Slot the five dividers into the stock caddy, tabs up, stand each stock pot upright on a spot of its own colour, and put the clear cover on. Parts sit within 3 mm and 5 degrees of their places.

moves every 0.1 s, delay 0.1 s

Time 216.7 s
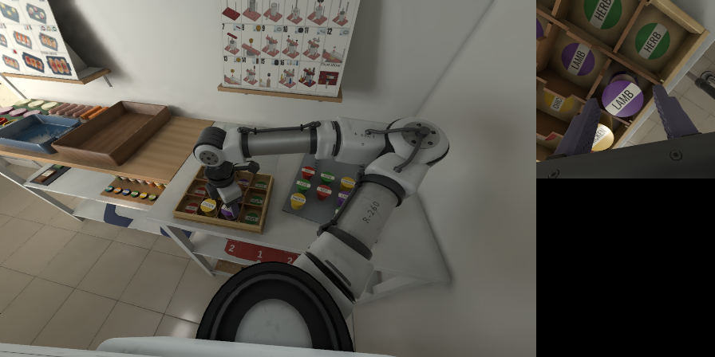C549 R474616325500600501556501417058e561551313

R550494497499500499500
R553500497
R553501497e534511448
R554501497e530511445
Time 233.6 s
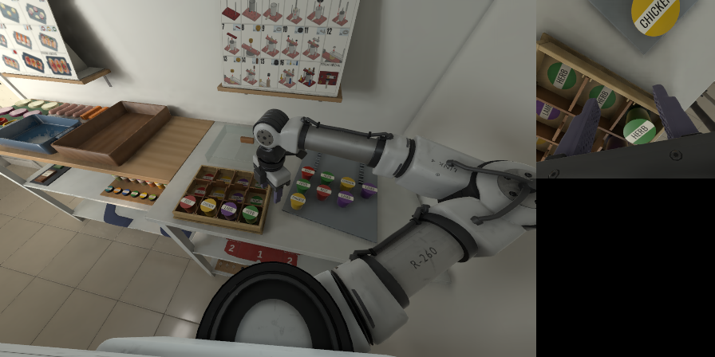C549 R505613334499600500556501417058e582552285

R543500501
R530500501
R517500501
R507501501
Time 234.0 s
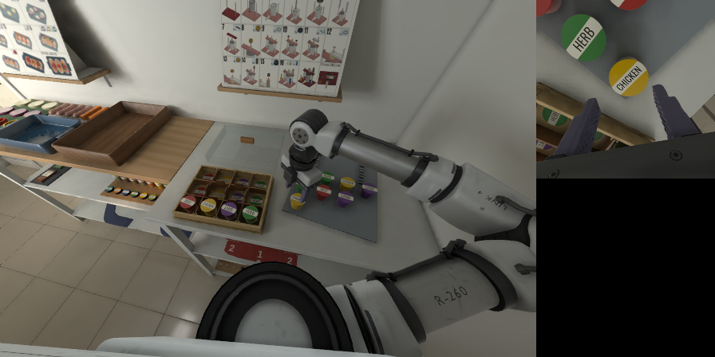C549 R523613334499600500556501417058e588556271

hold
R500500500
hold
R500503500
R500508500
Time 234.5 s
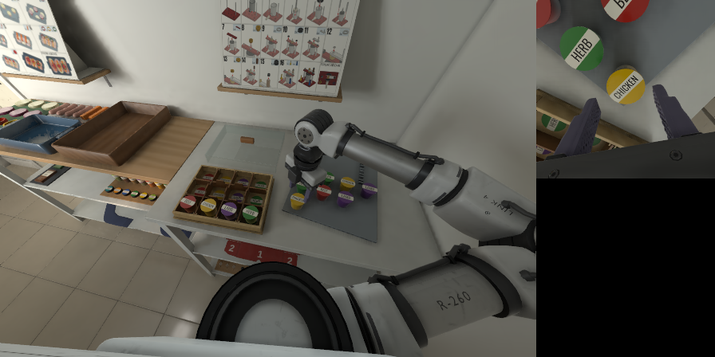C549 R525613335500600500556500417058e588557270

R499514500
R499519500e501505501
R500519500
R501515499
